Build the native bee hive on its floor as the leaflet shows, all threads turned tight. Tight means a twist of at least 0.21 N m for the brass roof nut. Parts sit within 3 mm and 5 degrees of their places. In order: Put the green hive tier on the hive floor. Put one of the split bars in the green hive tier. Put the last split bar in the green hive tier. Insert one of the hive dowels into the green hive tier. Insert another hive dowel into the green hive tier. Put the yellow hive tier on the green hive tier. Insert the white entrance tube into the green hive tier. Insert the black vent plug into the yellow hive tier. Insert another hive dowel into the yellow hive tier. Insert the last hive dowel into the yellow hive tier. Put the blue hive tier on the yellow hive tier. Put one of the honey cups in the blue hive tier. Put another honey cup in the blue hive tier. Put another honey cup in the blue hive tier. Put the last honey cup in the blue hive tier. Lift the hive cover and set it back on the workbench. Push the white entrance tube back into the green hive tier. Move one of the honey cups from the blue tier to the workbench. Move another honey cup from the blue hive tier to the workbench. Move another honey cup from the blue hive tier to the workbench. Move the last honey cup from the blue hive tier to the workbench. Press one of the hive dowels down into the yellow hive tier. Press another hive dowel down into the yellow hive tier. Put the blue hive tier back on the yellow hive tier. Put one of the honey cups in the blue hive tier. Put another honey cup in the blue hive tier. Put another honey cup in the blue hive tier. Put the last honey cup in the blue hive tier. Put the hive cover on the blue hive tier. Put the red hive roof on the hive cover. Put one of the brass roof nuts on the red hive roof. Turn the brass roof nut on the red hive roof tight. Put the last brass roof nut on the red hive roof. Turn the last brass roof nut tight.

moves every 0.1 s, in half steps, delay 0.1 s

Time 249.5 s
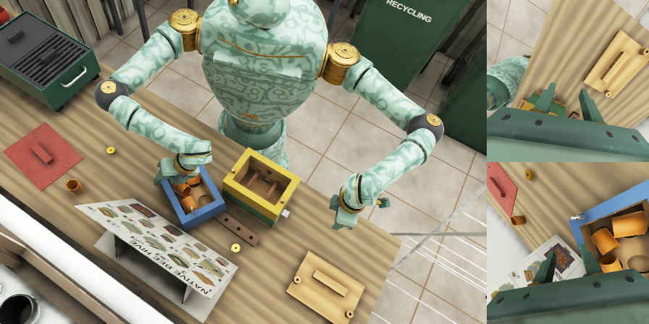C562 R462765368449586495581549533045e428710406 L590750337500600500473500404046e643702386

R572504500523454493500
R552512501516466494500
R531520502510480496500
R514520501506492497500
R506510500501496499500
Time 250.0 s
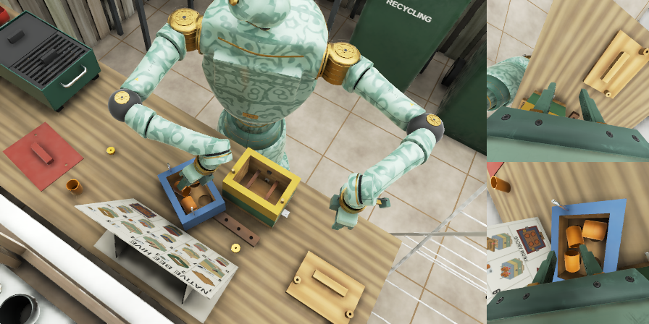C562 R477768367456590494565537566045e437713401 L590750337500600500473500404046e643702386

R501502501
hold
hold
hold
R499524501499502499500
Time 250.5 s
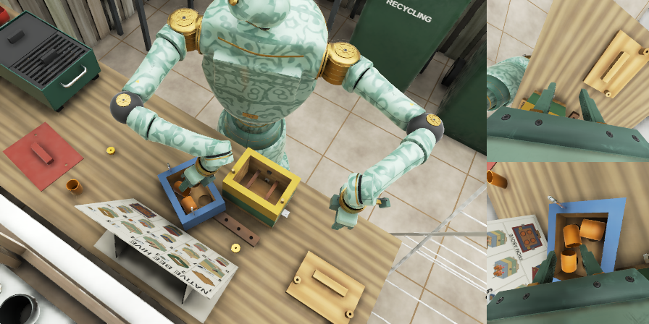C562 R478769367457590494564536568045e437715401 L590750337500600500473500404046e643702386

R496546501499504496500
R493554501499502496500
R492546500497502497500
R492538500
R492528500
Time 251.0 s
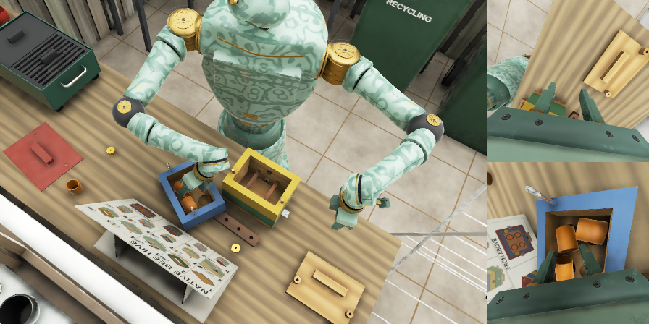C562 R477780367459591494567535566045e436724404 L590750337500600500473500404046e643702386

R493514501
R497504503
hold
hold
R500498500500500500491
hold
